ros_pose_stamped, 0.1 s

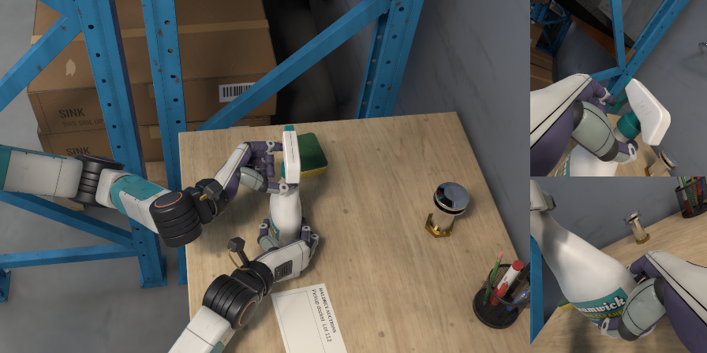R 654 139 960, 10 93 -34, 99 -10 0, 51, tips 16 11 123, 21 77 123, 4 78 123, -13 78 119, -28 76 108. L 651 165 1107, 98 -3 -21, -6 -99 -13, 34, tips 15 -13 122, 15 -87 122, 6 -36 87, -8 -31 78, -18 -32 71. Camera 493 -521 1987, 10 60 -79, 99 -13 3
right_pose: {position: {x: 0.6536, y: 0.1386, z: 0.9602}, orientation: {x: -0.608, y: -0.549, z: -0.425, w: 0.384}}
right_gripper: {position: 0.0511}
right_thumb: {thumb_x: 0.0156, thumb_y: 0.0114, thumb_z: 0.1229}
right_index: {index_x: 0.0206, index_y: 0.0772, index_z: 0.1231}
right_middle: {middle_x: 0.0039, middle_y: 0.0779, middle_z: 0.1226}
right_ring: {ring_x: -0.0125, ring_y: 0.0781, ring_z: 0.1191}
right_little: {little_x: -0.0279, little_y: 0.0756, little_z: 0.1075}
left_pose: {position: {x: 0.6506, y: 0.1647, z: 1.1073}, orientation: {x: -0.774, y: 0.065, z: -0.629, w: 0.034}}
left_gripper: {position: 0.0337}
left_thumb: {thumb_x: 0.0151, thumb_y: -0.0128, thumb_z: 0.1223}
left_index: {index_x: 0.0148, index_y: -0.0868, index_z: 0.1224}
left_middle: {middle_x: 0.0061, middle_y: -0.0363, middle_z: 0.0870}
left_ring: {ring_x: -0.0084, ring_y: -0.0312, ring_z: 0.0782}
left_little: {little_x: -0.0183, little_y: -0.0321, little_z: 0.0708}

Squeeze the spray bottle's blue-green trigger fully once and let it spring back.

right_pose: {position: {x: 0.6535, y: 0.1385, z: 0.9603}, orientation: {x: -0.608, y: -0.549, z: -0.425, w: 0.384}}
right_gripper: {position: 0.0364}
right_thumb: {thumb_x: 0.0163, thumb_y: 0.0357, thumb_z: 0.1175}
right_index: {index_x: 0.0201, index_y: 0.0612, index_z: 0.1209}
right_middle: {middle_x: 0.0042, middle_y: 0.0702, middle_z: 0.1208}
right_ring: {ring_x: -0.0123, ring_y: 0.0752, ring_z: 0.1187}
right_little: {little_x: -0.0279, little_y: 0.0746, little_z: 0.1076}
left_pose: {position: {x: 0.6506, y: 0.1639, z: 1.1071}, orientation: {x: -0.774, y: 0.066, z: -0.629, w: 0.034}}
left_gripper: {position: 0.0203}
left_thumb: {thumb_x: 0.0161, thumb_y: -0.0218, thumb_z: 0.1213}
left_index: {index_x: 0.0168, index_y: -0.0638, index_z: 0.1224}
left_middle: {middle_x: 0.0061, middle_y: -0.0353, middle_z: 0.0840}
left_ring: {ring_x: -0.0084, ring_y: -0.0302, ring_z: 0.0752}
left_little: {little_x: -0.0172, little_y: -0.0321, little_z: 0.0688}
